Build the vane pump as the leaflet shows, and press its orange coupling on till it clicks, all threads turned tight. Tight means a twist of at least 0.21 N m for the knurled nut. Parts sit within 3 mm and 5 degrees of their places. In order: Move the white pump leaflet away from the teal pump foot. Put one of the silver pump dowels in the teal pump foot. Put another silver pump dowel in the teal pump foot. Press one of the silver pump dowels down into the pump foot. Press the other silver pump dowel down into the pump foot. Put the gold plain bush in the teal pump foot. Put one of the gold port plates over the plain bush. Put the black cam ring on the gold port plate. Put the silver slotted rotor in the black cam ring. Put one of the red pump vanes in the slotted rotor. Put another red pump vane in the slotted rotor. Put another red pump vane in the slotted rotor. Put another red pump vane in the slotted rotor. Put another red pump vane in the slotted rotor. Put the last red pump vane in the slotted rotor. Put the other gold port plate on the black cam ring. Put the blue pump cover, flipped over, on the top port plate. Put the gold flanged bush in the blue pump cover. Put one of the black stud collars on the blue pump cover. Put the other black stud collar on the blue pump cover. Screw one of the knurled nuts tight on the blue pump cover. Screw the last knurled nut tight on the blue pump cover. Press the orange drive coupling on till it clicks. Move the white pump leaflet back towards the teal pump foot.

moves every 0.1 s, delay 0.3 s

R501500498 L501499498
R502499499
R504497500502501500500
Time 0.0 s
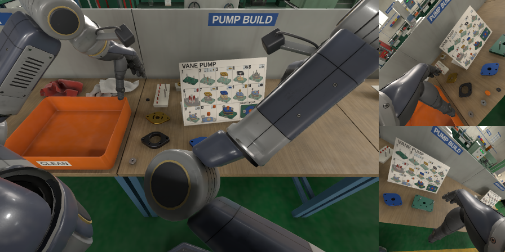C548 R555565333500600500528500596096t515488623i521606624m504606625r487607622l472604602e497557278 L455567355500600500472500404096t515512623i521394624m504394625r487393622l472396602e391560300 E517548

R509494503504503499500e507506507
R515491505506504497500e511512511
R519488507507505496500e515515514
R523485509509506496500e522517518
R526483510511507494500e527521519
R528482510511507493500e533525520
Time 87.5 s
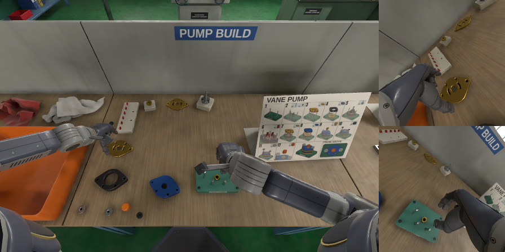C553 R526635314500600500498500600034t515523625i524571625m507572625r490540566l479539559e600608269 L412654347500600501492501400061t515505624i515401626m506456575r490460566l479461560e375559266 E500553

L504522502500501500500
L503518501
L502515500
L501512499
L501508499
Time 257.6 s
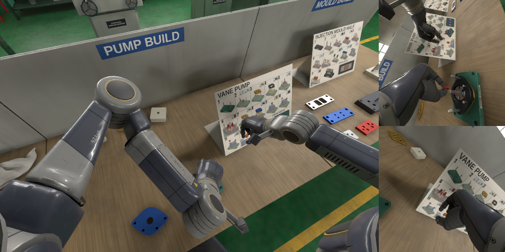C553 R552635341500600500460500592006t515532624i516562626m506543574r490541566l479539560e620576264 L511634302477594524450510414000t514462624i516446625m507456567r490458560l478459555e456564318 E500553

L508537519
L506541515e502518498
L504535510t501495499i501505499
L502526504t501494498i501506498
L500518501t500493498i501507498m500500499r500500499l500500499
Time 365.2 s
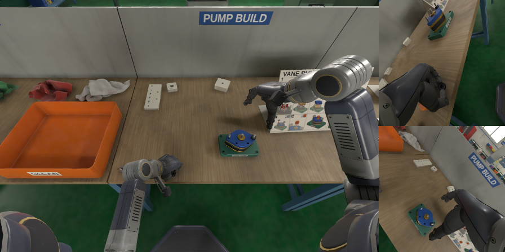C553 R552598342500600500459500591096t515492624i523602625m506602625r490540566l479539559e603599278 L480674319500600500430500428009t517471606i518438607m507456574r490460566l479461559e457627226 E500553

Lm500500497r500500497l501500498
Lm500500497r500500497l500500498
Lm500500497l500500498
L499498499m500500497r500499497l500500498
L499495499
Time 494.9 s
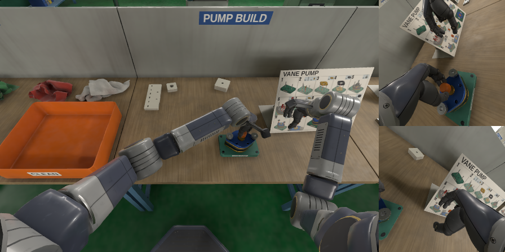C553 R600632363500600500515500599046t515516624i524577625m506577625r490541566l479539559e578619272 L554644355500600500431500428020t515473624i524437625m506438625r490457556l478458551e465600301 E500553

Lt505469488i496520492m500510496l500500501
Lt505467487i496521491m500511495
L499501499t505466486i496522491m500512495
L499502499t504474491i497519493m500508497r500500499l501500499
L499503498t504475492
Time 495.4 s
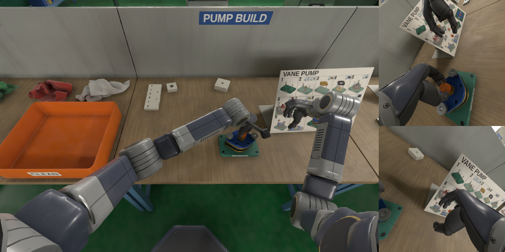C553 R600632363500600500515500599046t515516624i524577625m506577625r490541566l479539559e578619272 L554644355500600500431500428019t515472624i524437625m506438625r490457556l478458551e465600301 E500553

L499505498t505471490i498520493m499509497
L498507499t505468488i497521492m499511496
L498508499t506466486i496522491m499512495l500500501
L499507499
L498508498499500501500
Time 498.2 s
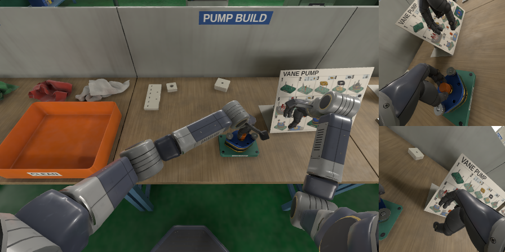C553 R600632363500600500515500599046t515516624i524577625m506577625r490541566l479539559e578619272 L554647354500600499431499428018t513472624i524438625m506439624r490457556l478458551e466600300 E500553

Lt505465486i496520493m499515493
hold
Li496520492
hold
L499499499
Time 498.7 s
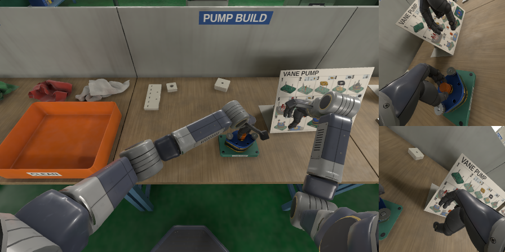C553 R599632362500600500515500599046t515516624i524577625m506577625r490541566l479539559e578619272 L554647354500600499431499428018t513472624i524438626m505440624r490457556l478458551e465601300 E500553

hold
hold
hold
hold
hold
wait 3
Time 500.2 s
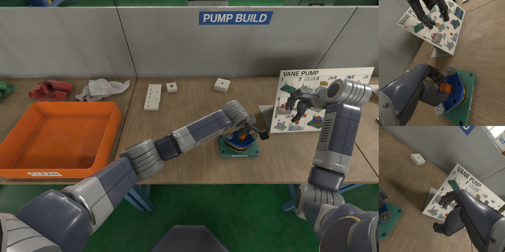C553 R598623364500600499511500599050t515515624i524579625m506579625r490541566l479539559e581616277 L554647355500600500431500428021t513473625i524436626m505439625r490457556l478458551e465601300 E500553

R520445479482493498500 L498477499t501505500i501493500r500503505
R523453474484498498500e526450510 L499468498t501502500i501496500r500502506l501502505
R522461474487501498500e537449491 L499464498i501500500m501499501r500500504
R522470474489504498500e541449478 L494457497t501499500r500499504l500500503
R523478474490506499500e534454474 L484449493500499500500r500500502l500500502
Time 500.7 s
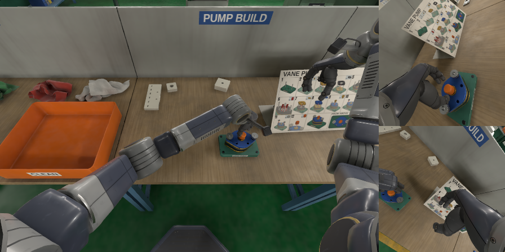C553 R604591360504596471485529595050t515514624i524579625m506579625r490541566l479539559e595589296 L554639354500600500431500428040t514481624i523426626m505427625r490459560l478460554e465599301 E500553

R516491479493505500500e522470479 L468455488500497500500r500500502
R506506489496503500500e511490485 L451473482500496500500l501500502
R500511497e505499491 L439489479500495500500r500501501
R498506499 L436497478499494500500
L436500477499495501500
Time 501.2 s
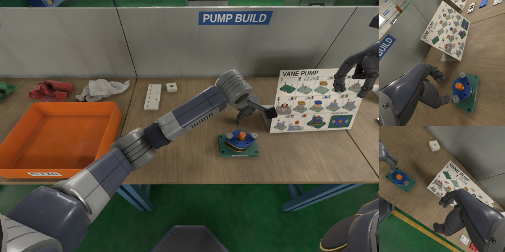C553 R615580348504589454493546588050t515514624i524579625m506579625r490541566l479539559e612565286 L544616351500600500433500426039t515480624i524426626m506427626r490459565l478461558e460595306 E500553

L437501476499495501500
L437501475499494501500e464522471
L436501476499494501500e467521468
L436501477499495501500e472521463
L436501477499495501500
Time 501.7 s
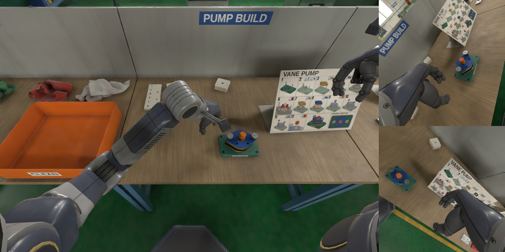C553 R615582348504588453493547588050t515514624i524579625m506579625r490541566l479539559e615565284 L513614340501600500440501420039t515480624i524426626m506427626r490460566l479461560e439610295 E500553

L436500476499495501500
L436500476500494501500
L438500477500494501500
L440501478499495500500
L445501480499496500500
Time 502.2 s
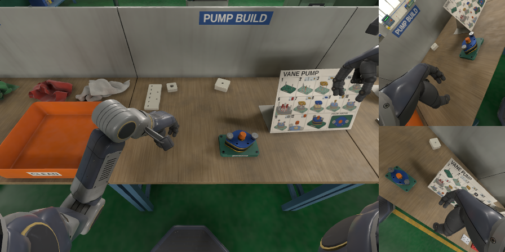C553 R615582348504588453493547588050t515514624i524579625m506579625r490541566l479539559e615565284 L475614325500600500450500414039t515480624i524426626m506427626r490460566l479461560e426621272 E500553

L453501483499496501500
L463500487499497501500
L473500490500498500500
L483501493
hold
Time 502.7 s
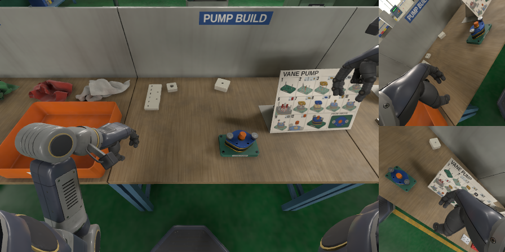C553 R615582348504588453493547588050t515514624i524579625m506579625r490541566l479539559e615565284 L447614315500600500458500409039t515480624i524426626m506427626r490460566l479461560e428627253 E500553

L498500499
hold
hold
R499499499
hold
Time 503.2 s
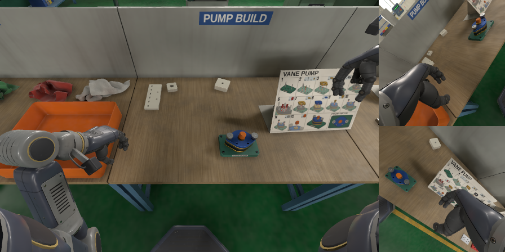C553 R615582348504588453493547588050t515514624i524579625m506579625r490541566l479539559e615565284 L441614313500600500459500409039t515480624i524426626m506427626r490460566l479461560e430628250 E500553

hold
L500501499
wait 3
B503498500
B511494500
B521488500
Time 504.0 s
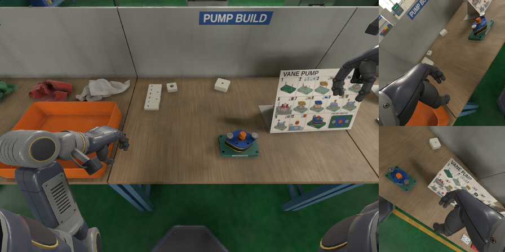C553 R615582348504588453493547588050t515514624i524579625m506579625r490541566l479539559e615565284 L441615313500600500459500409039t515480624i524426626m506427626r490460566l479461560e430628250 E500553

L501500502 B532482500
B541476500
B548473500
B551471500
B552471500
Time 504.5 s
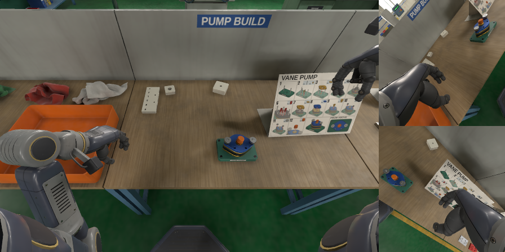C553 R615582349504589454493546588050t515514624i524579625m506579625r490541566l479539559e616565286 L442615313500600501459501409039t515480624i524426626m506427626r490460566l479461560e431628252 E500553

B550472501
B545474501
B538478500
B529483500
B519489500
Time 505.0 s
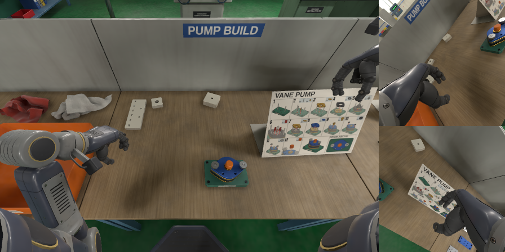C553 R615583348504588453493547588050t515514624i524579625m506579625r490541566l479539559e616565287 L441615313500600500459500409039t515480624i524426626m506427626r490460566l479461560e431628252 E500553

B508495500
hold
hold
L499500499
hold
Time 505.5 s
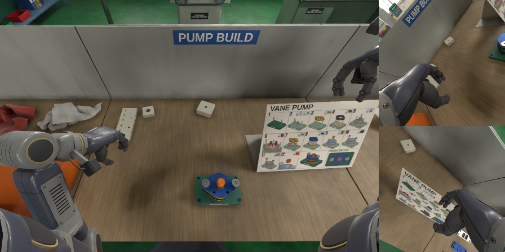C554 R615583347503588453493547588050t515514624i524579625m506579625r490541566l479539559e614565282 L441615311500600500459500409039t515480624i524426626m506427626r490460566l479461560e429628248 E500553

hold
hold
hold
hold
hold
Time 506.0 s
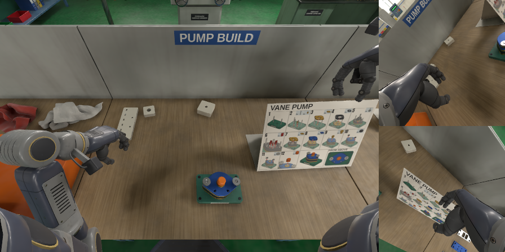C553 R615583348504588453493547588050t515514624i524579625m506579625r490541566l479539559e615565284 L441615313500600500459500409039t515480624i524426626m506427626r490460566l479461560e430628250 E500553

R501503508e498495504
R503509519e496489510
R505512528e491487517
R506515532
R505518530
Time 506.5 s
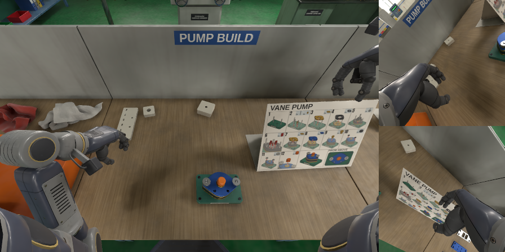C553 R616583350504588453493547588050t515514624i524579625m506579625r490541566l479539559e615564285 L441615313500600500459500409039t515480624i524426626m506427626r490460566l479461560e430628250 E500553

R504521524
R502520513
R500516504
R500509500
hold
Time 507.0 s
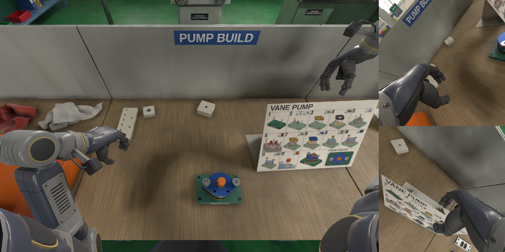C553 R619593365503588453493547588050t515514624i524579625m506579625r490541566l479539559e607560295 L441615312500600500459500409039t515480624i524426626m506427626r490460566l479461560e430628250 E500553

hold
R498499499500501500500
hold
hold
R500506494
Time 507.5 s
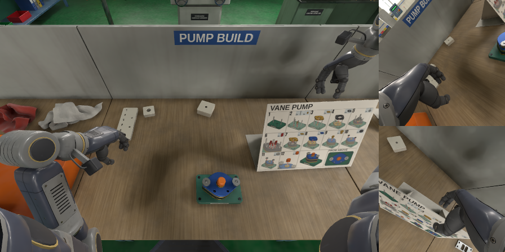C553 R619597367504588453493547588050t515514624i524579625m506579625r490541566l479539559e606562296 L441615312500600500459500409039t515480624i524426626m506427626r490460566l479461560e430628250 E500553

R500513491
R500516489
R500517489
R500517489
R500516490500499500500
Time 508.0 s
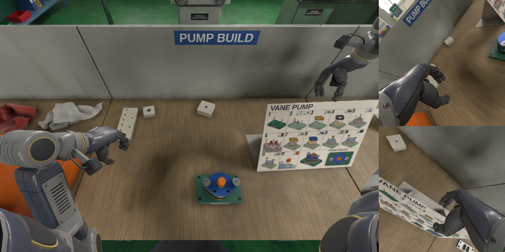C553 R619601365503588453494547588050t515514624i524579625m506579625r490541566l479539559e608565294 L441615312500600500459500409039t515480624i524426626m506427626r490460566l479461560e430628250 E500553

R500514491e504509491
R499511492
R499506495
R499501498
hold
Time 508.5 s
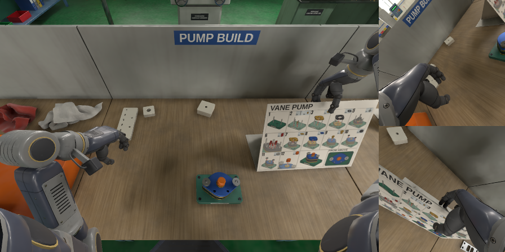C553 R620610360504588453493547588050t515514624i524579625m506579625r490541566l479539559e611572288 L441615313500600500459500409039t515480624i524426626m506427626r490460566l479461560e430628250 E500553

hold
Rt500506500i500495500m500495500
hold
Ri500495500m500495500
Rt500504500i500495500m500495500
Ri500495500m500495500
Rt500503500i500495500m500495500
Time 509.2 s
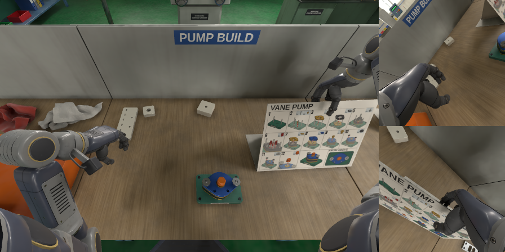C553 R619611359503588453493547588042t515518624i524576625m506575625r490541566l479539559e611573287 L441614313500600500459500409039t515480624i524426626m506427626r490460566l479461560e430628250 E500553

Rt500503500i500495500m500495500
Rt500504500i500495500m500495500
Rt500504500i500495500m500495500
Rt500504500i500495500m500495500
Rt500504500i500495500m500495500
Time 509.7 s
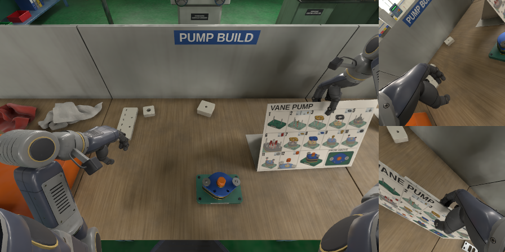C553 R619611359503588453493547588030t515523624i524568625m506568625r490541566l479539559e611573287 L441614313500600500459500409039t515480624i524426626m506427626r490460566l479461560e430628250 E500553

Rt500504500i500495500m500495500
Rt500504500i500494500m500500499
Rt500504500i500494500m500502500
Rt500504500i500499500
Rt500504500
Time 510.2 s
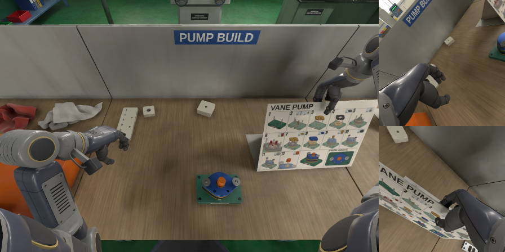C553 R619611359503588453493547588016t515529624i524560626m506560626r490541566l479539559e611573287 L441614313500600500459500409039t515480624i524426626m506427626r490460566l479461560e430628250 E500553

Rt500505500
Rt500505500
Rt500504500
Rt500504500
Rt500504500
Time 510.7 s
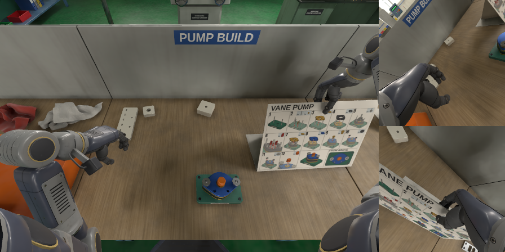C553 R619611359503588453493547588010t515535624i524559626m506562626r490541566l479539559e611573287 L441614312500600500459500409039t515480624i524426626m506427626r490460566l479461560e430628250 E500553

Rt500500499i499497499m500499499
Rt501512495i498491497m500493497r500500499l500500499
Rt504528485i497483493m499485493r500500497l500500498
Rt507541472i495475487m499479488l501500497
Rt507542469i494473485m499480488r500500497
